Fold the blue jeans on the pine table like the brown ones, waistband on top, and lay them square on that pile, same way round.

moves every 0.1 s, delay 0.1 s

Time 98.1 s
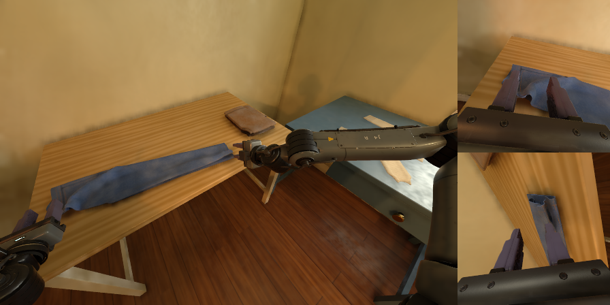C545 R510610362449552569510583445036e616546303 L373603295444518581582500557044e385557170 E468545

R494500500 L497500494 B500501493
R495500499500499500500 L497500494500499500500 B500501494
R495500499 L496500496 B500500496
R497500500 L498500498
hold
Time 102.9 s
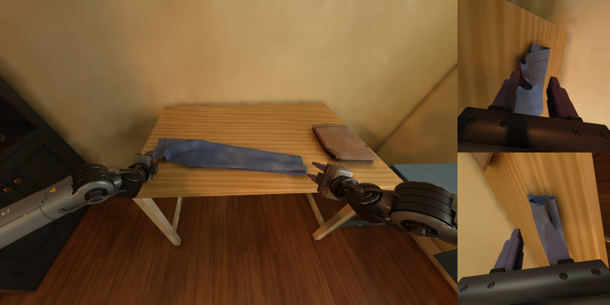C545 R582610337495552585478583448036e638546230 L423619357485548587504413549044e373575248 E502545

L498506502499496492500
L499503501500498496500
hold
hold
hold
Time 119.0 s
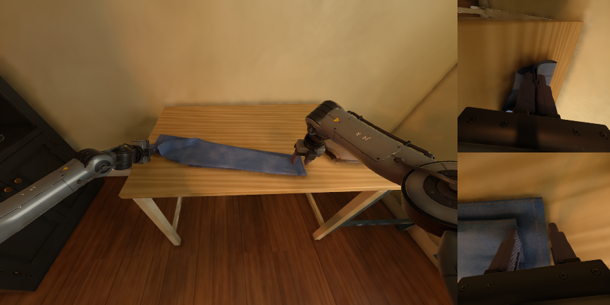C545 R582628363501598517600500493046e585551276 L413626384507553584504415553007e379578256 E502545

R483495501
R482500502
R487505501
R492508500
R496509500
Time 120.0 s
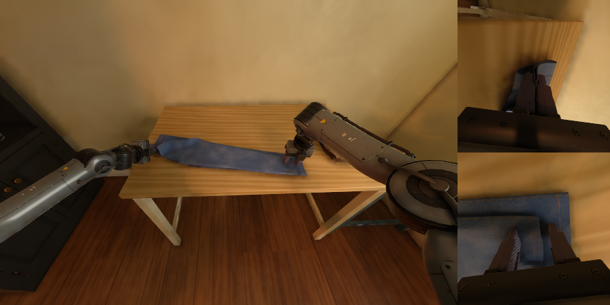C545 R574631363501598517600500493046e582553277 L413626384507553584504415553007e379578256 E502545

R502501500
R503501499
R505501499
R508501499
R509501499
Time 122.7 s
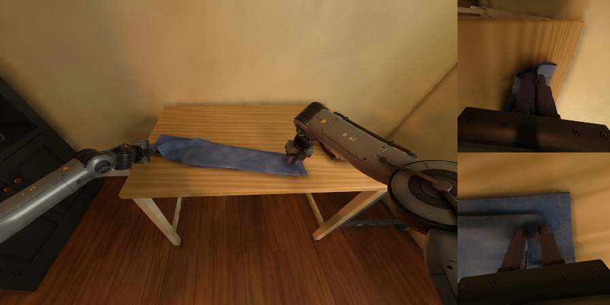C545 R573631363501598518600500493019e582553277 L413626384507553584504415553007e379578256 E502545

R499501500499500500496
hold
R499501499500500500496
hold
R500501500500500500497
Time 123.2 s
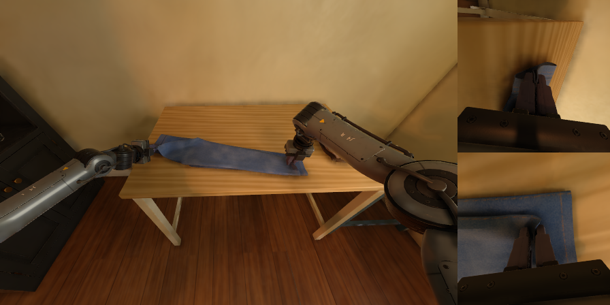C545 R573631363501598517600500492012e581553277 L413626384507553584504415553007e379578256 E502545

hold
R499502500500500500497
R499501499
R499499499500500500497
R499497500
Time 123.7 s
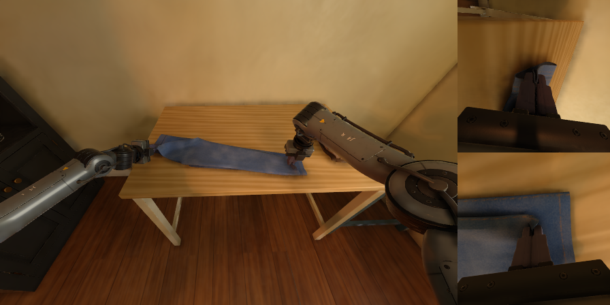C545 R573630363502598517600500492003e581552277 L413626384507553584504415553007e379578256 E502545

R500494500
R501492500
R503492500
R504494500500500500506
R503497500
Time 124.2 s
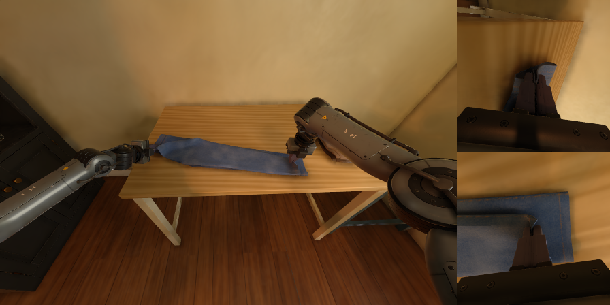C545 R574627363501598517600500492003e581551276 L413626384507553584504415553007e379578256 E502545

hold
hold
hold
hold
R505499501
R508498502
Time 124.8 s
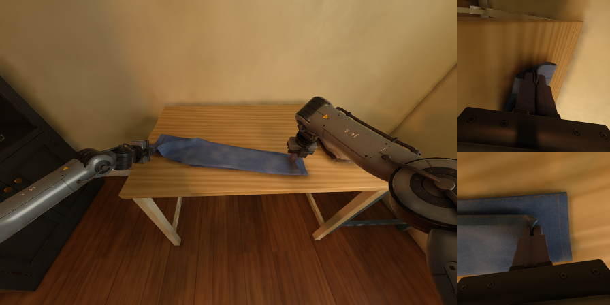C545 R575626364501598517600500492003e581551276 L413626384507553584504415553007e379578256 E502545

R509498503
R509499502
R508499502
R508500501
R508501501
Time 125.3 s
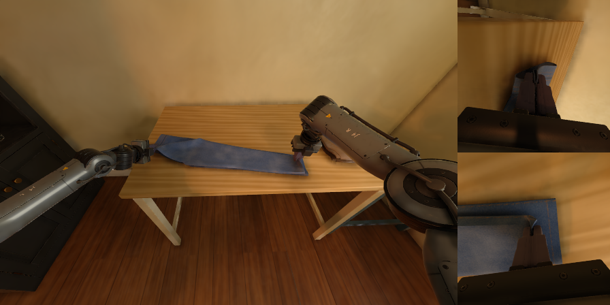C545 R580626365501598517600500492003e581552277 L413626384507553584504415553007e379578256 E502545

R509501501
R508502500
R508504500
R508506500
R508506500
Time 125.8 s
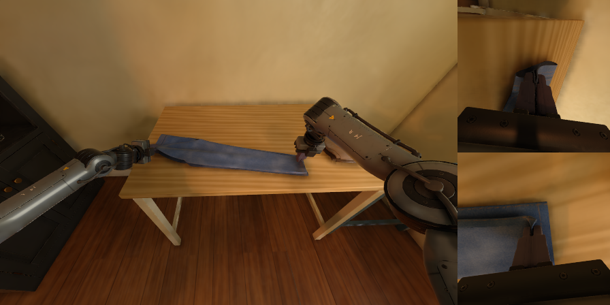C545 R583628365501598517600501492003e582553277 L414626384507553584504415553007e379578256 E502545

R506504499
hold
hold
hold
R503500500 L497500500
R502500500500500499511 L498500500500499500509
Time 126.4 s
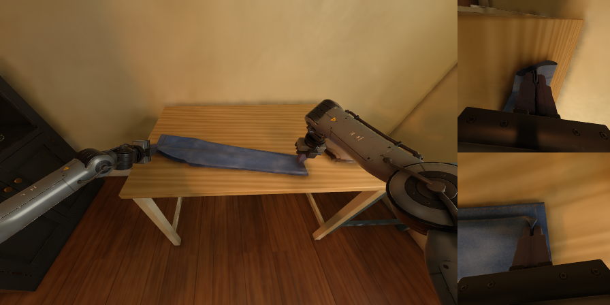C545 R584629365500598517600501492003e583554277 L414626384507553584504415553007e379578256 E502545

R503500500
R504500500500500499523 L497499501500500500513
R506500499
R509500499500501499535 L497498500
R507499499 L500498497
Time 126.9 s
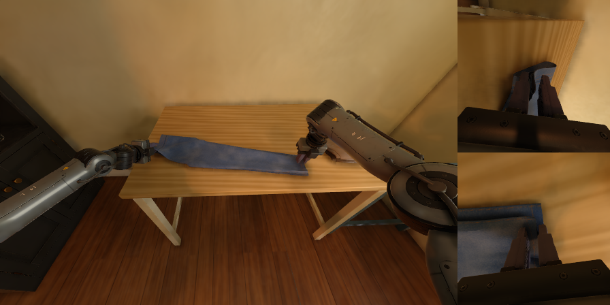C545 R586629365501598517600500492033e584554277 L414626384507553584504415553020e379578256 E502545

R505499500500500500514 L500497495
R503497500 L499496492
R501495499499500500504 L499495490
R499493497498500501500 L499493488
R497492495497500502503 L499491486500500500508
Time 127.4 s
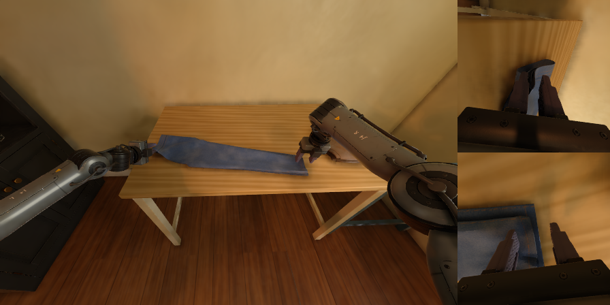C545 R588627364500599516600501492051e583553277 L414623379507553584504415553020e376577252 E502545

R496493494497499503500 L498487483
R495496493496499503500 L498483480500500500516
R495497493496500503500 L498479477
R495498493496500503505 L498478477500500500519
R496498493496500503500 L498478479
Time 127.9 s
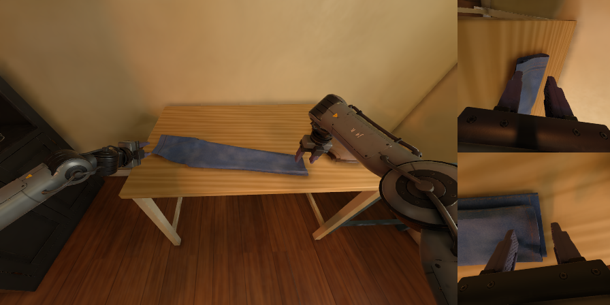C545 R585624360495599509600506493059e580553277 L413613368507553585504415553044e370574243 E502545

R496498494496500502500 L499479481500500500504
L499483485
R499499499 L499488490
L500493495
hold
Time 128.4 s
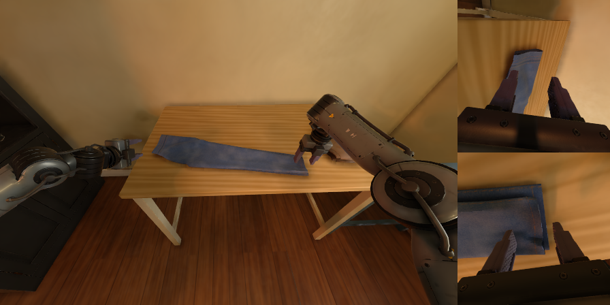C545 R584623359493600506599507492059e578553278 L412605360507553585504415553048e367571238 E502545

R500500500
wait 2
R500501500 L500499500
Re502500501 L500497500e500494500
Re502498501 L500494500e500490500
Re503496501 L500491500e500490500
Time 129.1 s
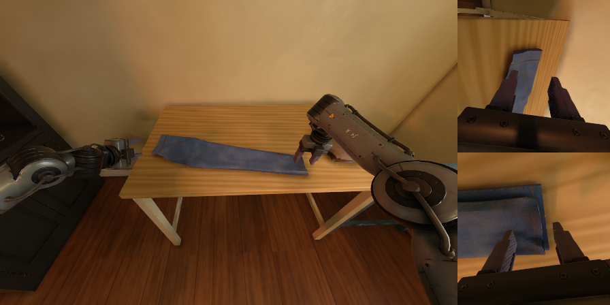C545 R584625359493600506599507492059e579553278 L412605360507553584504415553048e367570238 E502545

R500501500500500501500e504495501 L500490500e500489500
Re504493501 L500487500e500487500
Re504492501 L499485500e500485500
Re504491501 L499483500e500483500
Re504491501 L500481500e500481500
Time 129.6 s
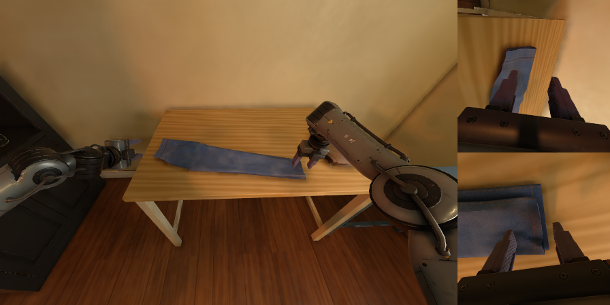C545 R584632359492600506599508492059e581557278 L412605360507553584504415553048e367570238 E502545

Re503490501 L500481500e500480501
Re503491501 L500480500e500480501
Re502490501 L500478501e500479501
Re502490501 L500478500e500478501
Re501490501 L500479500e500478500
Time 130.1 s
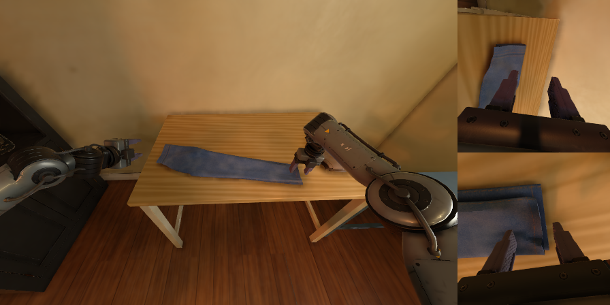C545 R584643359492600506599508492059e582563279 L412605361507553585504415553048e367570238 E502545

Re500491501 L500479500e500479500
Re499492501 L500480500e500479500
Re499492501 L500480500e500480500
Re499493501 L500482500e500481500
R500500500e498494500 L500483500e500483500
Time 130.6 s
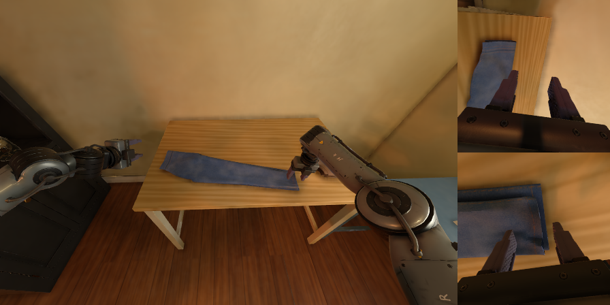C545 R584655359492600506599508492059e581571279 L412606361507553585504415553048e367570238 E502545

Re498495500 L500484500e500485500
Re498496500 L500486500e500486500
R500499500e498497500 L500489500e500489500
Re498497500 L500491500e500491500
L500494500e500493500
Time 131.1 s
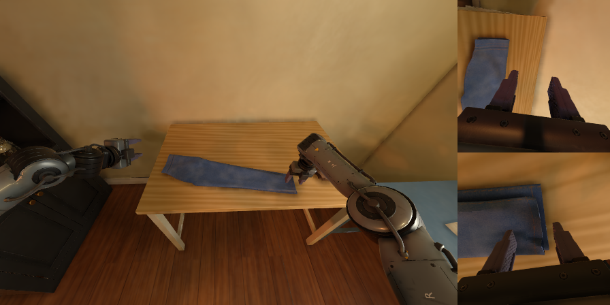C545 R584662359492600506599508492059e580575279 L412605361507553585504415553048e367570238 E502545

L500496500
hold
hold
R500499500
hold
hold
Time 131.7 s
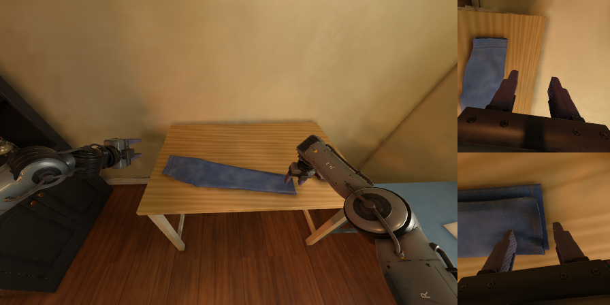C545 R584663359492600506599508492059e580576279 L412605361507553585504415553048e367571238 E502545

hold
R502500499 B500500501
R504500498 B500501503
R507499497500501500500 B500501504
R508500496500502500500 B500501505
R511500495 B501502507
R514500494500502500500 B501503509
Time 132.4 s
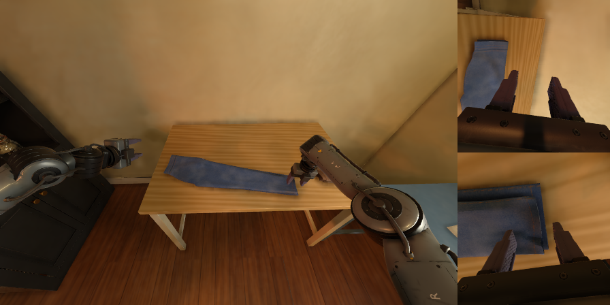C545 R587663357492600506599508491059e584575279 L412605361507553585504415553048e366571238 E502545

R515500493500502500500 B500503511
R517500492500502500500 B500503512
R520500490500503500500 B500503513
R521499490500503500500 B500504514
R523499489500503500500 B500504516
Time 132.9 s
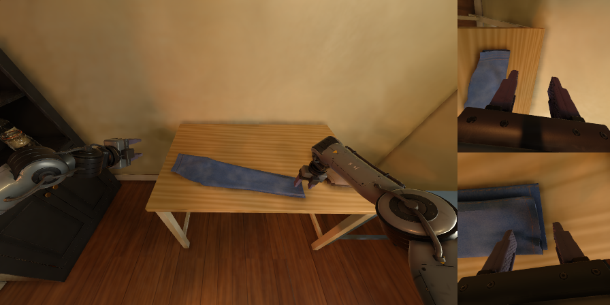C545 R597663353493600506599508486059e595572276 L412605361507553585504415553048e366571237 E502545

R524500488500504500500 B500505517
R526500486500504500500 B500505518
R527500485500504500500 B500505519
R528500484500504500500 B500505521
R529500483500504500500 B501506522
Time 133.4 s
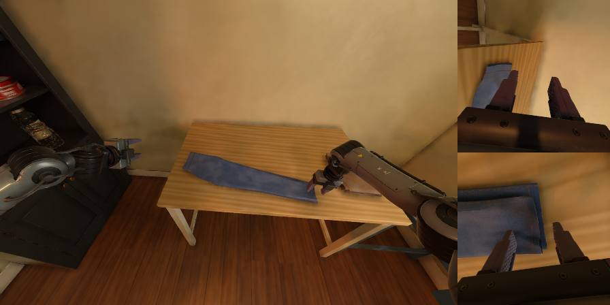C545 R611663346493600507597508479059e608570269 L412605361507553585504415553048e366571237 E502545

R530500481500504500500 B501506522
R530500480500505500500 B500506522
R531500479500505500500 B500506523
R531500477499505500500 B501506523
R531500477499505500500 B501506524
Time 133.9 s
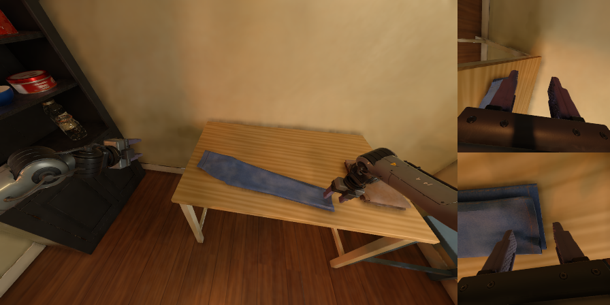C545 R628663335494600508595508471059e621568260 L412605360507553584504415553048e366571237 E502545

R531500477500505500500 B501507524
R531500475500505500500 B501507524
R529500474500505500500 B501506524
R529500474500505500500 B501506524
R529500473500505500500 L501500500 B501506524
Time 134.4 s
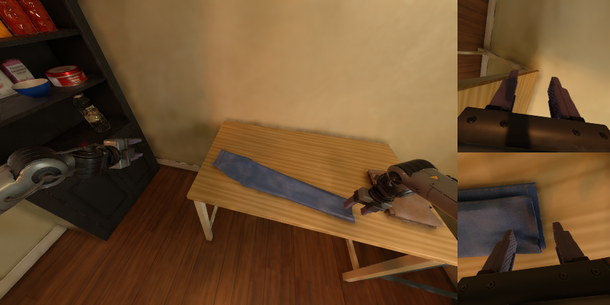C545 R645663321495600508592508461059e632568248 L412605361507553585504415553048e366571237 E502545

R527500473500504500500 B501506523
R526500473500504500500 B501506523
R526500473500505500500 B501506523
R524500474500505500500 B501506522
R522500474500504500500e509498479 B501506521
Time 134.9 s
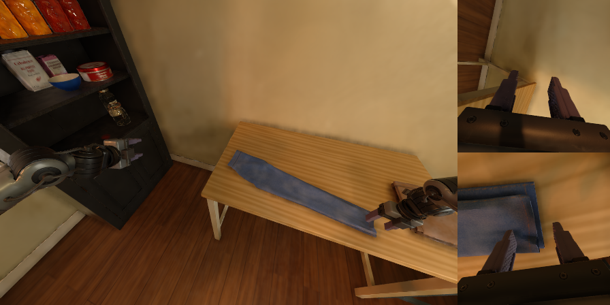C545 R660663307495600509588508453059e641568234 L412605360507553585504415553048e366571237 E502545

R521500475500504500500 B501506520
R520500476500504500500 B501505519
R519500476500504500500 B501505518
R518500478500504500500 B501505517
R516500480500503500500 B501504516
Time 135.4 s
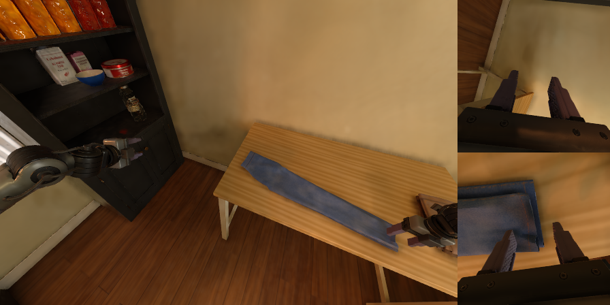C545 R671663293496600509584508447059e645568223 L412604360507553585504415553048e366571237 E502545

R514500482500503500500 B501503515
R513499483500503500500 B501503514
R511500484500502500500 B500503512
R509500486499502500500 B500503510
R508500488499502500500 B501503509
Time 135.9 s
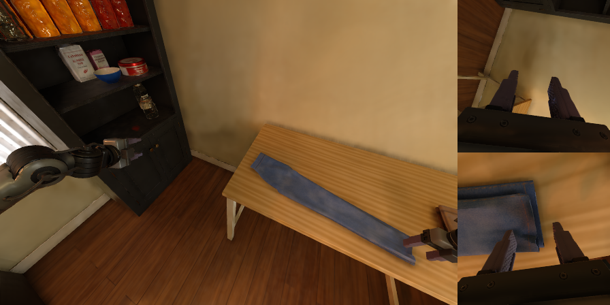C545 R678663284496600509581508443059e648570216 L412604361507553585504415553048e366571238 E502545

R507500492 B501502507
R506500494500501500500 B500502506
R505500494 B500501504
R502500496 B500501503
hold
